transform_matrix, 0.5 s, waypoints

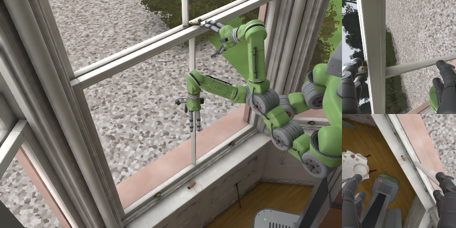R 658 -58 1252, 5 7 -100, 41 -91 -4, 126, tips 18 -74 147, 18 74 147, -18 74 147, -18 -74 147. L 597 -189 1652, 76 -45 -47, -41 24 -88, 126, tips 18 74 147, 18 -74 147, -18 -74 147, -18 74 147. Camera 403 1035 2399, 23 -68 -70, -96 -26 -6
right matrix: 0.912 0.406 0.048 0.658 0.403 -0.913 0.068 -0.058 0.072 -0.043 -0.997 1.252; gripper: 0.126; thumb: 0.018 -0.074 0.147; index: 0.018 0.074 0.147; middle: -0.018 0.074 0.147; ring: -0.018 -0.074 0.147
left matrix: -0.508 -0.407 0.759 0.597 -0.861 0.239 -0.448 -0.189 0.001 -0.882 -0.472 1.652; gripper: 0.126; thumb: 0.018 0.074 0.147; index: 0.018 -0.074 0.147; middle: -0.018 -0.074 0.147; ring: -0.018 0.074 0.147

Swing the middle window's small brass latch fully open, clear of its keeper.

right matrix: 0.912 0.407 0.049 0.659 0.403 -0.913 0.068 -0.056 0.072 -0.042 -0.997 1.251
left matrix: -0.509 -0.406 0.759 0.613 -0.861 0.239 -0.449 -0.221 0.001 -0.882 -0.471 1.640
